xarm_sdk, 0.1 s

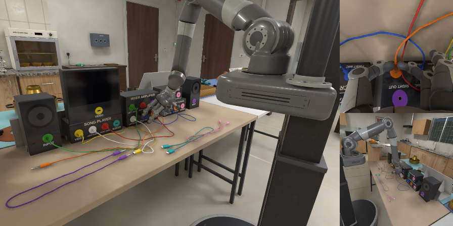R 596 -194 46, 43 -1 -90, 24 97 10, 5, tips 0 -17 159, 30 94 177, 0 12 163, -30 95 176. Base. Camera -7 718 437, 47 -82 -32, -86 -51 4
arm.set_servo_cartesian([596.0, -194.2, 46.2, 173.6, 24.6, 163.4])
arm.set_gripper_position(29)
arm.move_thumb(0.0, -16.5, 158.9)
arm.move_index(30.3, 94.4, 176.6)
arm.move_middle(0.0, 12.0, 162.9)
arm.move_ring(-30.3, 94.6, 175.9)
base.move(0.0, 0.0, 0.0)

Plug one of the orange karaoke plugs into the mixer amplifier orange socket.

arm.set_servo_cartesian([600.3, -194.1, 48.1, 173.3, 23.7, 161.7])
arm.set_gripper_position(0)
arm.move_thumb(0.0, 7.2, 141.8)
arm.move_index(30.3, 94.3, 176.7)
arm.move_middle(0.0, -25.2, 130.9)
